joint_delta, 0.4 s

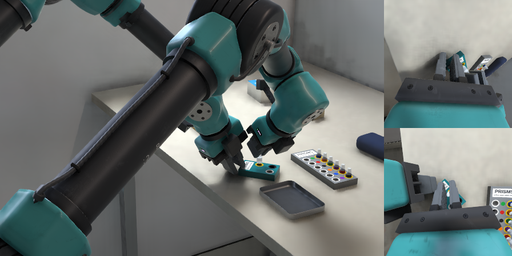R joints -13 60 69 26 43 95, 754 17 57, 11 63 -77, 98 -18 0, 10. L joints -9 53 88 127 -21 132, 709 47 22, 46 -9 -88, 87 -14 47, 12. Camera -225 -759 624, 65 65 -39, 71 -71 0

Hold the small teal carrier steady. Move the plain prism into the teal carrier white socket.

R521477531506501474490 L500508494504491494499
